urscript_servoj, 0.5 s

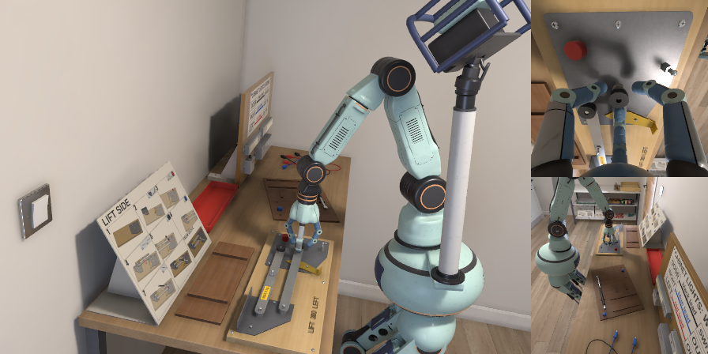R joints -19 13 130 -5 29 -126, 322 119 53, 1 1 -100, -86 51 0, 42, tips 0 -29 147, 25 15 146, -25 15 147. Torso joints 268. Base. Camera 247 1396 784, 15 -91 -38, -98 -20 9
servoj([-0.3336, 0.2256, 2.2764, -0.0893, 0.4978, -2.1945])
rq_move(179)
set_thumb([0.000, -0.029, 0.147])
set_index([0.025, 0.015, 0.146])
set_middle([-0.025, 0.015, 0.147])
set_torso([0.268])
set_base([0.000, 0.000, 0.0000])

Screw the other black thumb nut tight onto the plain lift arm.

servoj([-0.3274, 0.2273, 2.2789, -0.0976, 0.4961, -2.1936])
rq_move(181)
set_middle([-0.025, 0.014, 0.147])
set_base([0.000, 0.000, 0.0001])
